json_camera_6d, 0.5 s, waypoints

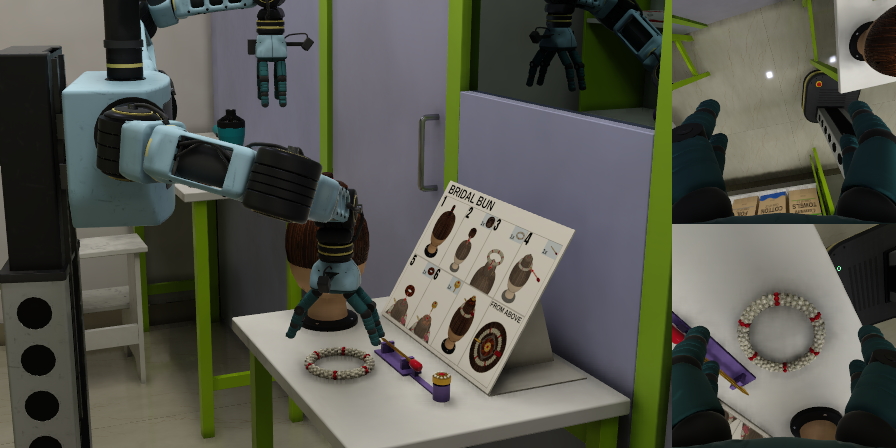R -1 187 1665, 0 97 25, -97 -6 22, 112, tips 19 -73 127, 19 74 127, -19 74 127, -19 -74 127. L -138 -272 2087, 0 97 25, 14 24 -96, 112, tips 19 66 131, 19 -66 131, -19 -66 131, -19 66 131. Base. Camera 665, 0 -97 -25
{"right": {"position": [-0.001, 0.187, 1.665], "rotation": [-0.226, 0.244, -0.943, -0.974, -0.058, 0.219], "gripper": 0.112, "thumb": [0.019, -0.073, 0.127], "index": [0.019, 0.074, 0.127], "middle": [-0.019, 0.074, 0.127], "ring": [-0.019, -0.074, 0.127]}, "left": {"position": [-0.138, -0.272, 2.087], "rotation": [0.990, -0.034, 0.134, 0.138, 0.244, -0.960], "gripper": 0.112, "thumb": [0.019, 0.066, 0.131], "index": [0.019, -0.066, 0.131], "middle": [-0.019, -0.066, 0.131], "ring": [-0.019, 0.066, 0.131]}, "base": [0.000, 0.000, 0.000]}

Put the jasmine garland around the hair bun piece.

{"right": {"position": [0.006, 0.232, 1.693], "rotation": [-0.226, 0.243, -0.944, -0.974, -0.055, 0.219], "gripper": 0.112, "thumb": [0.019, -0.073, 0.127], "index": [0.019, 0.074, 0.127], "middle": [-0.019, 0.073, 0.127], "ring": [-0.019, -0.074, 0.127]}, "left": {"position": [-0.138, -0.272, 2.088], "rotation": [0.990, -0.035, 0.134, 0.138, 0.244, -0.960], "gripper": 0.112, "thumb": [0.019, 0.066, 0.131], "index": [0.019, -0.066, 0.131], "middle": [-0.019, -0.066, 0.131], "ring": [-0.019, 0.066, 0.131]}, "base": [0.000, 0.000, 0.000]}
